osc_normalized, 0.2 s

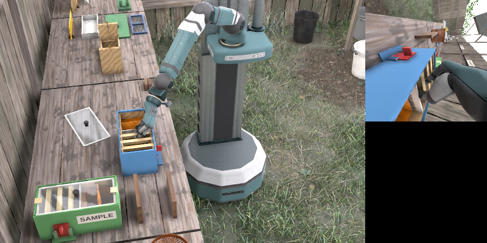R 619 -548 114, 0 -69 -72, 100 -1 1, 7, tips 15 31 124, 16 62 125, 7 45 62. Base. Camera 1960 -586 1222, -77 13 -62, 18 98 -1

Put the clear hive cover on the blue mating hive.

[0.000, 0.000, 0.083, 0.000, 0.000, 0.000, 0.86, 0.000, 0.000, 0.000, 0.000, 0.000, 0.000, 0.000, 0.000, 0.000, 0.000, 0.000, 0.000]
